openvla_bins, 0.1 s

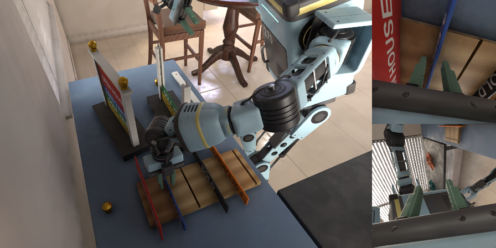R 27 -368 973, 51 82 -26, -30 46 84, 44. L -62 189 831, 5 80 60, 92 -27 29, 29. Base. Camera 761, 0 -72 -70

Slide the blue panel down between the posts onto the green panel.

128 128 128 128 128 128 103 128 128 128 128 128 128 0 128 128 128
